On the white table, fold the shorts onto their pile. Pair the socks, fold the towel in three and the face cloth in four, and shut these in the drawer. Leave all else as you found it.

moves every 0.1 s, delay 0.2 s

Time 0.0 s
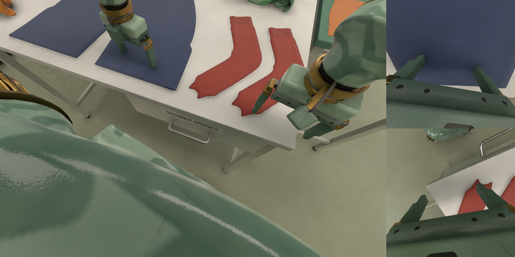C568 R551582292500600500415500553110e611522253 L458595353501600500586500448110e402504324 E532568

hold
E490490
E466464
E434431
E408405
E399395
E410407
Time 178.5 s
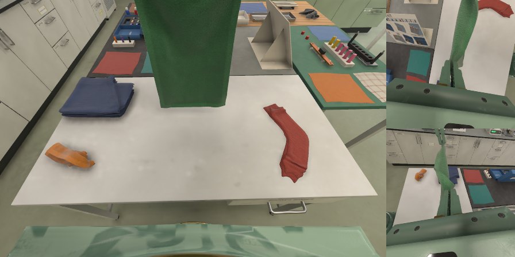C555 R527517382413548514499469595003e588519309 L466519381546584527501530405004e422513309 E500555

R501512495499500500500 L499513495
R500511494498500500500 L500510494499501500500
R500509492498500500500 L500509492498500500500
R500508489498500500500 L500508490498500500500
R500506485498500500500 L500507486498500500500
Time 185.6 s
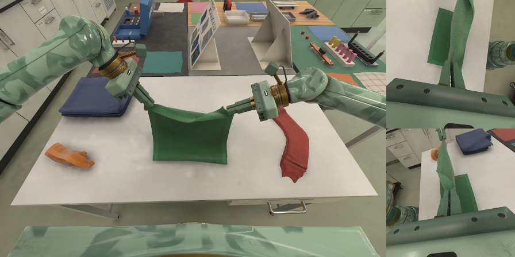C555 R528594340413549505506500600003e622558282 L468592343547588496494499400004e393558295 E500555

R502515516501500499500 L501515515502500500500
R501516516 L501515516502500500500
R501516516501500500500 L501515516503500500500
R501515516502501500500 L501516516
R501515516 L501516515502500500500
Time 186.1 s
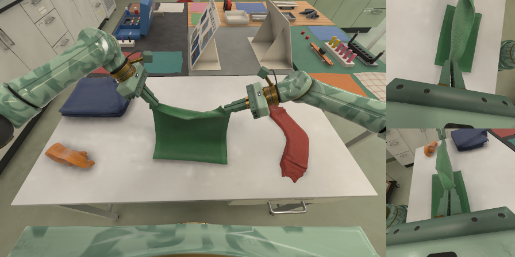C555 R529602348413550505506499600003e618562286 L469600352547588499493502400004e397562297 E500555

R501516516 L501515516502500500500
R501516516501500499500 L501515516503500500500
R501515516502500499500 L501515516
R501515516 L501515516502500500500
R501514515 L501514514502500500500
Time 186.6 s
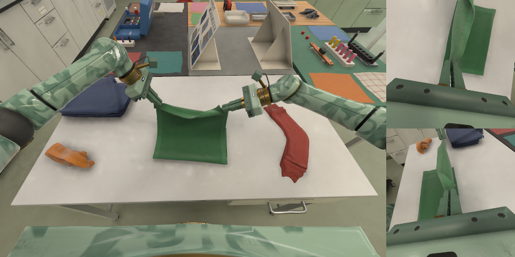C555 R529612358414550507506496600003e609567292 L469609362547588502493506400004e405567300 E500555

R501509509 L501508509
L500502503
R500499499501500500500 L500499499501500500500
hold
hold
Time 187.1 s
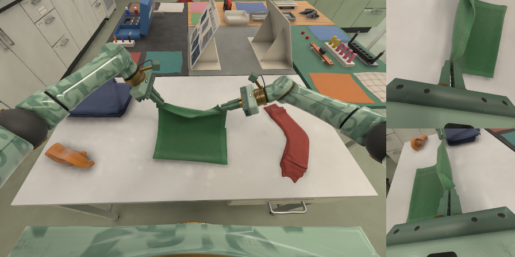C555 R529616362414550508506495600003e605569294 L470613366547588504494508401004e408568301 E500555

hold
hold
R500505492501501499500 L499505492503500500500
R499511485503501499500 L499511485505500500500
R499513482504500499500 L499513481506500499500
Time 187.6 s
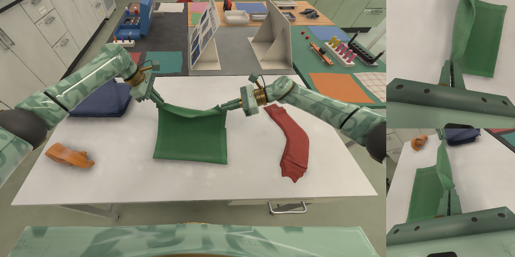C555 R529617361414550508506494600003e606569293 L470614365547588505494510401004e407569299 E500555

R499512483504500499500 L499512482506501499500
R499512483503500498500e509501490 L499513483506501499500
R499512483503500498500e509501491 L499513484506500499500
R499512483503500499500e508503490 L499512484506500499500
R499512484503500499500 L499512484506500500500
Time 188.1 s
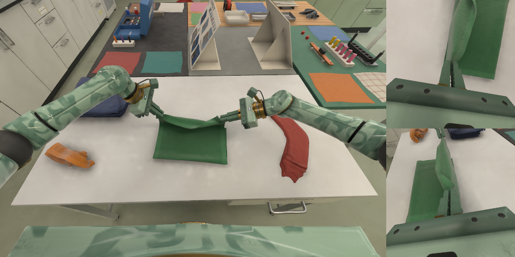C555 R529624353415552512506488599003e610572288 L469621356548587514493520402004e400575292 E500555

R499511485504500498500 L499511484506500500500
R499511484504500498500 L499512484506500499500
R499511484503500499500 L499512485505500499500
R499511485503500499500 L499512485505500500500
R500510486503501499500 L499512485505500500500
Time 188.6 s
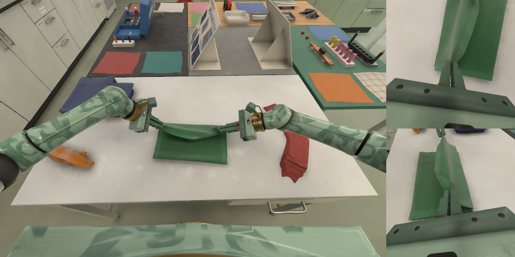C555 R528630344417553515506481598003e614573283 L468628348549584524494530405004e394580282 E500555

R499510485502501499500 L499512485504500500500
R499510485502500499500 L499511485504500500500
R499510486503500499500 L499511486504500499500
R499510487503500499500 L499511486504500499500
R499510486502500499500 L499511486504500500500e497508483
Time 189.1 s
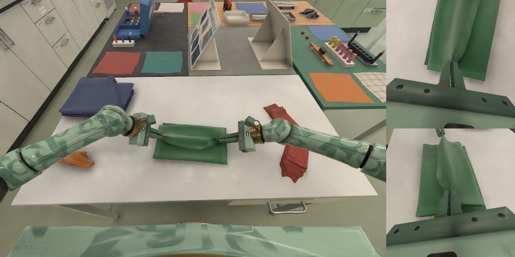C555 R528637336418554519506476597003e617576277 L468635339549581531494539408004e389584272 E500555

R499509486502500499500 L499511487504500500500
R499508488503500499500 L499510488504500500500
R500505493 L499506492503500500500
L500502497
hold
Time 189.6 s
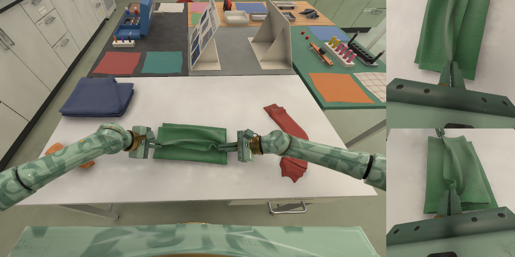C555 R527641330419555521506472596003e618578274 L467641333549579536494545411004e388587265 E500555

hold
hold
R500497499498501498500 L500496499498500500500
R500495498497501497500 L500493498495500500500
R500496497497500497500 L500494498494500501500
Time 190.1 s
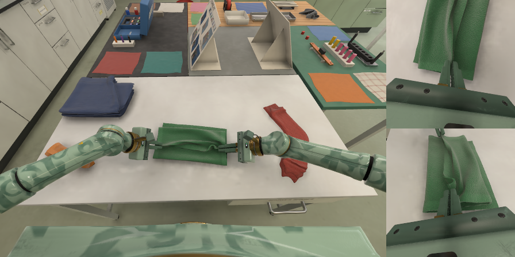C555 R527641330420556521506473596003e618577274 L468640333549579536494544410004e388587265 E500555

R499498497496501497510 L500496498494500501510
R499499496496501497508 L499497497494500500507
R500500496497500498510 L499499496495500500510
R500501495497500498500 L499500495495500500500
R500500495496500498521 L500500495494500500511
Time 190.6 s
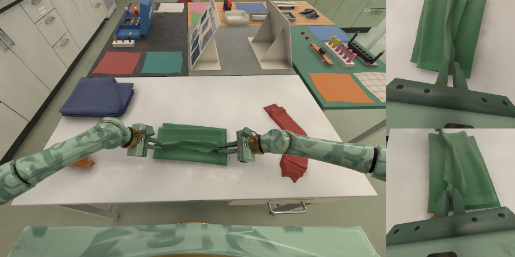C555 R527640328423561518506479597011e619573277 L467638332549583528494534406012e387585268 E500555

R499500494496500498500 L500500494494500501500
R499501493496500498511 L500500493494500501511
R499501493497501498500 L500500493494501500500
R500501492497501498500 L499500492495500500500
R499500490497500498500 L499500491496500500500
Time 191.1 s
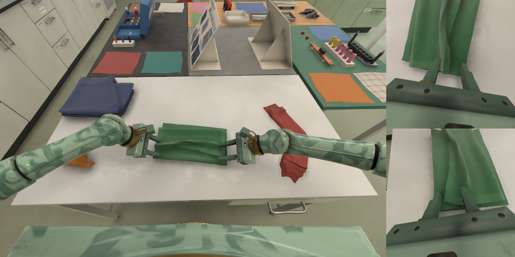C555 R527641325426565514506486599044e619570279 L467639328548586517494523403044e388584270 E500555

R499499488 L499501489497500500500
R499499486499500499500 L499501486498500501500
R499500484498500498500 L500501484498500501500
R498499483 L500501483497500500500
R498499484499500499500 L499501484
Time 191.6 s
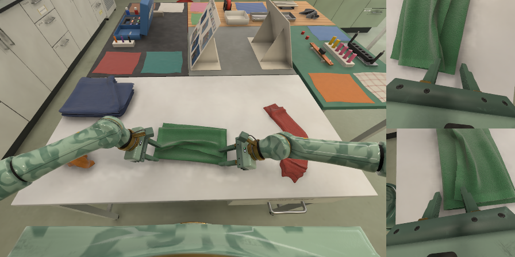C555 R527641318428568512506489599044e620568279 L467639322547587513494518402044e386583269 E500555

R499499486498500498500 L499500486498500500500
R500499489498500498500e502496501 L498500488497500500500
R503498492498497495500 L497498491497498500500
R506495494498495492500 L495495493497495501500
R509489494499494491500 L492489495496493502500
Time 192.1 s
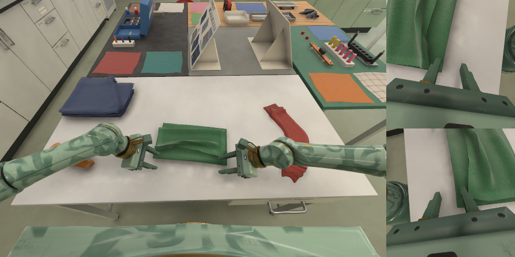C555 R527640311431572509504492600044e622566279 L466639315547588509495513401044e383581266 E500555

R512484494499494491500 L489484495496493501500
R516479495498493491500 L486480495496494501500
R519476496498493490500 L484477495496494501500
R522472497498494490500 L482473496496493501500
R524468497498494491500 L480470497496493501500
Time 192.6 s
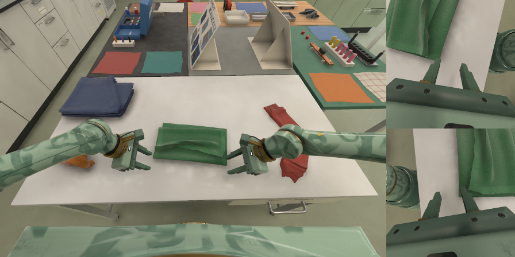C555 R533633309443582500493495600044e624559280 L460632312544589508506506400044e379576264 E500555

R526466497498494491500 L479468498496494501500
R525467498498494491500 L480469498496494501500
R516479499 L488480499498496501500
R505493500499498498500 L496493499
hold
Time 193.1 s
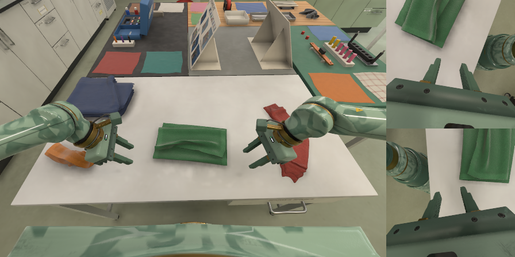C555 R546616308458590493482499598044e629546276 L450615311542591508519500402044e371563261 E500555

R500500500
L500500500
hold
B500502500
B500507500
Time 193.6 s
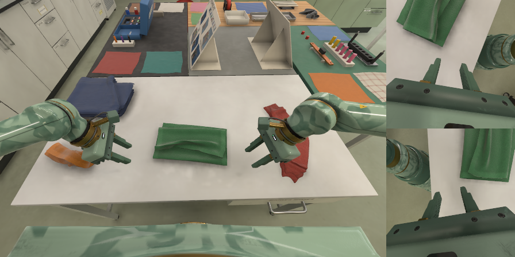C555 R547615308458591492481500598044e629545276 L449615311541591508519500402044e371562261 E500555

B500514500
B500521500
R498499500 B500528500
B499535500
B499540500
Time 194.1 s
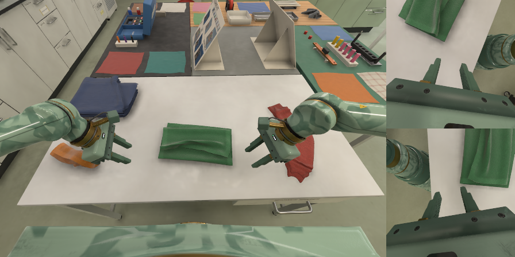C555 R547615308458591492481500598044e629545276 L449615311541591508519500402044e370562261 E500555

B500545501
B500549501
B499552500
B499554500
B499555500
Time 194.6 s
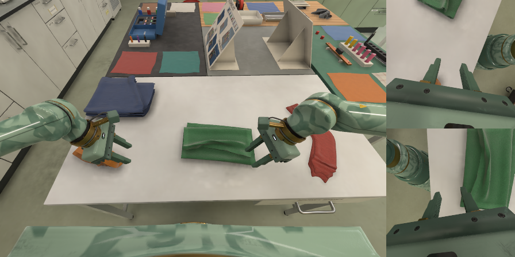C555 R547615308458591492481500598044e632545276 L449615311541591508519500402044e373562261 E500555

B500555500
B500554500
B499553501
B499550501
B500546500
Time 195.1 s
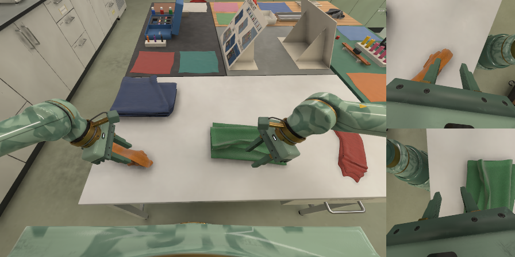C555 R547615308458591492481500598044e632545276 L450615311541591508519500402044e374562261 E500555

B500541500
B499535500
B499529500
B500523500
B500516500
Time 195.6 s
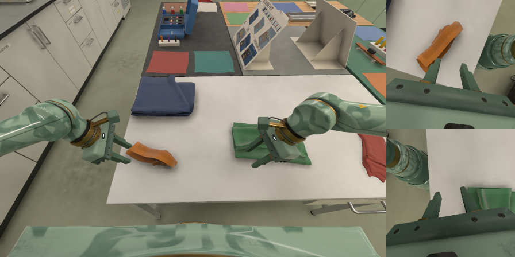C555 R547615308459591492481500598044e630545276 L450615311541591508519500402044e371562261 E500555

B500508500
hold
hold
hold
hold
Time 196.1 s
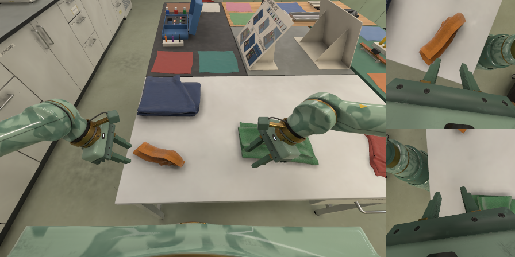C555 R547615308458591492481500598044e629545276 L449615311541591508519500402044e371562261 E500555

hold
hold
hold
R477504505500502499505
R455508509500504497510
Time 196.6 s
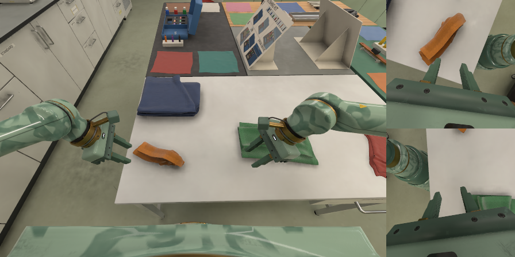C555 R547615308458591492481500598044e629545276 L449615311541591508519500402044e371562261 E500555

R448510511500505497500
R451511510501505497505
R455512508501505497500
R458512508501505497505
R462512508501505497500
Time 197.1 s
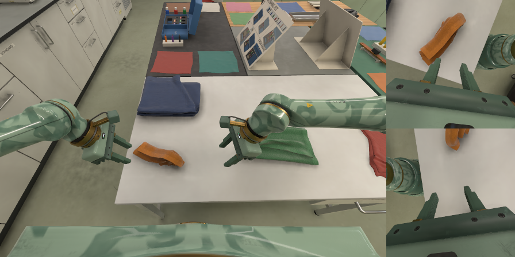C555 R522621313463593495489501599059e610552297 L449615311541591508519500402044e371562261 E500555

R466513506501505497504
R470514504501504497500
R475515503500504497500
R478515502
R480516501501501500500
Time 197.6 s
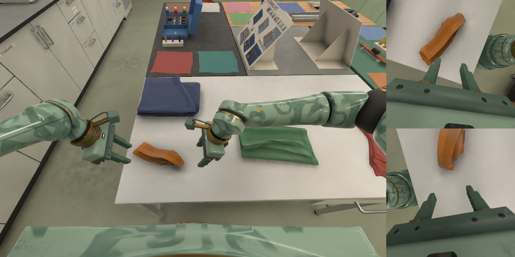C555 R504629316469595499498501600068e591559307 L450615311541591508519500402044e371562261 E500555

R483517500
R485518500
R488520500
R491519500
R495511499
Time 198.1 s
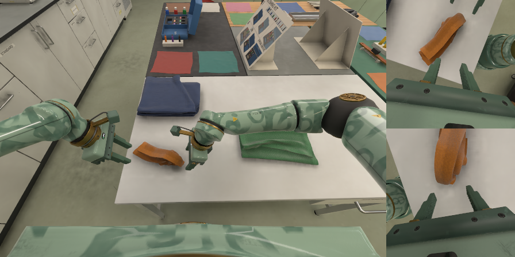C555 R495639317469595500499500600068e581566308 L450615311541591508519500402044e371562261 E500555

R499503500
hold
hold
R497502499500503497500
R495506499499507494500
R494507499499508492500
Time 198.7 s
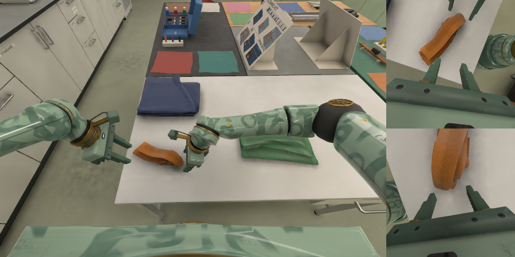C555 R494642317469595500499500600068e579568307 L450615311541591508519500402044e371562261 E500555

R493508499500508492500
R493507499500507492500
R494506498499507493500
R497503499
R499501499500501498500
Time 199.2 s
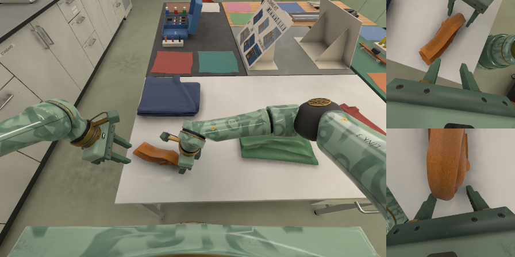C555 R491646316482598502512500599068e568568309 L450615311541591508519500402044e371562261 E500555

hold
hold
R500500500500500501490
hold
R501500500500500500500
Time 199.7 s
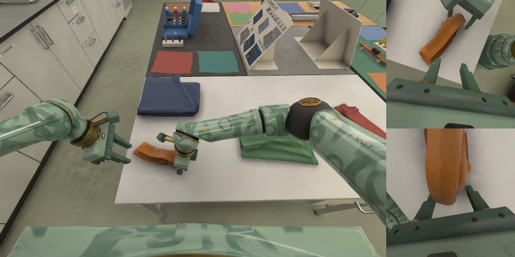C555 R490647316487599502516500599068e565568309 L450615311541591508519500402044e371562261 E500555

hold
hold
R500499499500500500490
hold
hold
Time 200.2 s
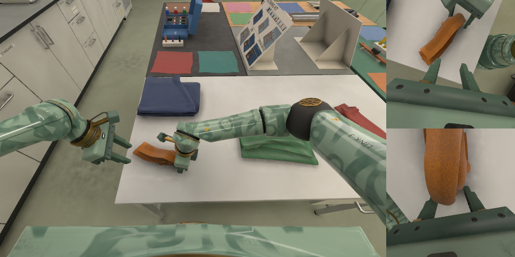C555 R490647316486599502516500599048e565568309 L450615311541591508519500402044e371562261 E500555

R500500500500500500490
hold
hold
R500499500500500500490
hold
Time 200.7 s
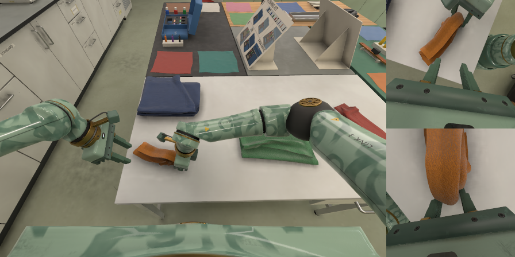C555 R490647316486599502516500599038e565568309 L450615311541591508519500402044e371562261 E500555

hold
hold
R500500499500500500490
hold
hold
hold
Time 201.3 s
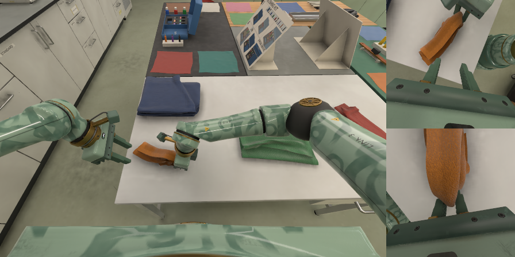C555 R490647316486599502516500599018e565568309 L450615311541591508519500402044e371562261 E500555

R500500500500500500491
R500500500500500500491
R500500500501500500495
R500499500501500500495
R501499500500500500500
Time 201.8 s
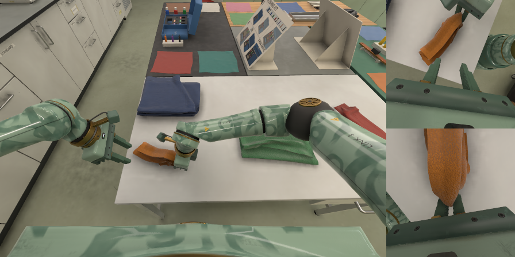C555 R490647316486599502516500599007e565568309 L450615311541591508519500402044e371562261 E500555

hold
R500500499
hold
hold
R500500500
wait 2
R500488501500500502500 L494496502501501498500
R499476502500499504500 L489492505501502495503
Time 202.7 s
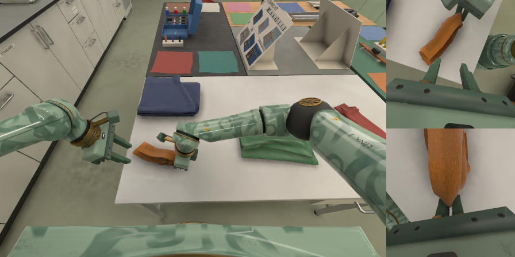C555 R490647316486599502516500599007e565568309 L450615311541591508519500402044e371562261 E500555

R499471503501498505500 L487491505501502494500
R499471503501498505500 L487491505501502494500
R499471503500499504500 L489491505501502494500
R498471503500499504500 L490491505501501494500
R499472504501499504500 L491491505501501494500
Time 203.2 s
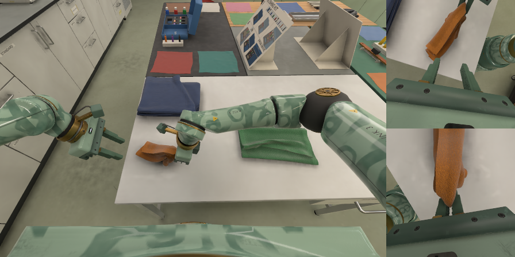C555 R489632317478598503514500599007e571561311 L443610313551586508515500401047e367556256 E500555

R499471504501499505500 L493492505501502494503
R499471504500499505500 L496492505501502494500
R499471504500498505500 L498492506500502494500
R499471504500498505500 L500492506500502495500
R499470504500499505500 L501492505501501496500
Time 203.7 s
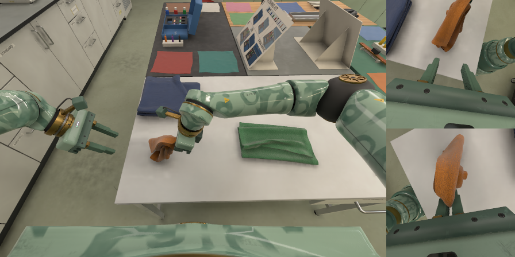C555 R489617320470595503511500599007e577555312 L440606317560579507512500401050e366553253 E500555

R500470505500499505500 L501492505501501496500
R500470505501498505500 L501492505500501496500
R501470505501498505500 L501492505500501496500
R501470506500498505500 L502493505500500496500
R502470506500498505500 L502493505501500496500
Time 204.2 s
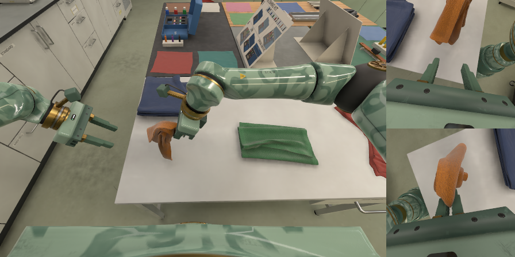C555 R488600322461592503508500600007e582548312 L440602320567574506510500400050e366554254 E500555

R502470506500499505500 L502492506501501496500
R502469506500499505500 L503492506500501496500
R503469506500498505500 L503493505500501497500
R503469507500498505500 L503493505500501497500
R503470507500499505500 L504493505500501496500
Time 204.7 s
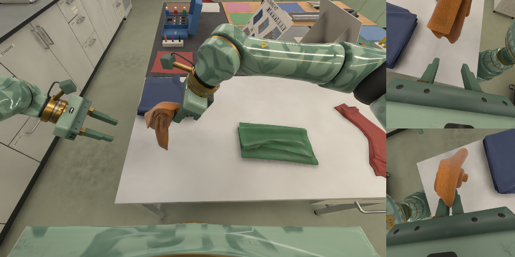C555 R489585325453588502506501600007e586543312 L441598323572570506508500400050e367555256 E500555

R504470507500499505500 L504493505501501496500
R504469508501498505500 L505493506501501496500
R504468508501498505500 L506493505500501496500
R505468508500499505500 L506493505500501496500
R505469508500499505500 L507493505500501496500
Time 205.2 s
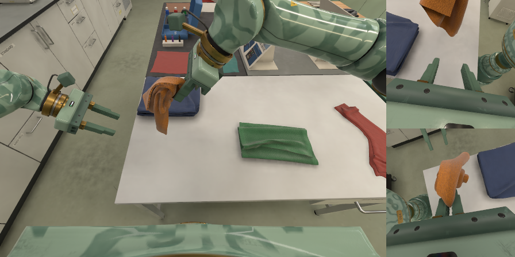C555 R491568329445584501502500600007e590538311 L443595326576564505506500400050e368557258 E500555

R505468508500498505500 L508494506501501496500
R505468509500498506500 L509494506501500496500
R505471508500499505500 L508494505500500497500
R503481505501499503500 L506496503500500498500
hold
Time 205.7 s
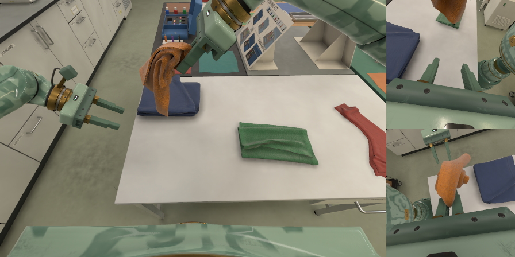C555 R494550334437577499499500600007e593532309 L448591329581558504505500400050e371560262 E500555

hold
hold
hold
L500499499
hold
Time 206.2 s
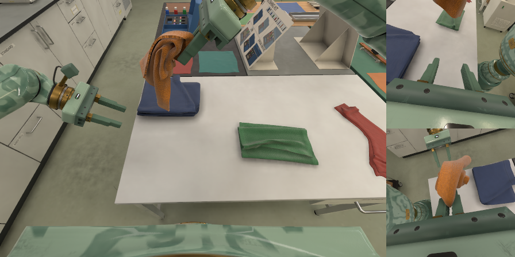C555 R494548335436577499499500600007e593531309 L448591329582558504505500400050e371561263 E500555

hold
hold
hold
hold
hold
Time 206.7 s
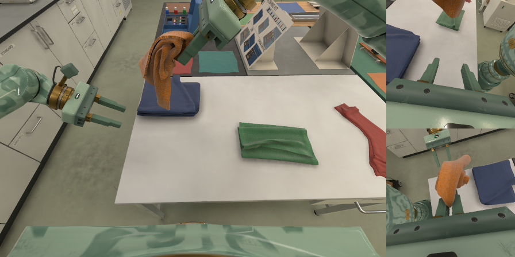C555 R494548335436577499499500600007e593531309 L448591329582558504505500400050e371561262 E500555

hold
hold
hold
hold
hold
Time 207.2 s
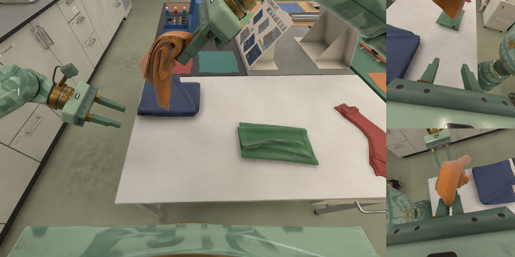C555 R494548335436577499499500600007e593531309 L448591329582558504505500400050e371561262 E500555

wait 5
L498486503
L495472507
L494466508
L494467507
L495467507
L495466508
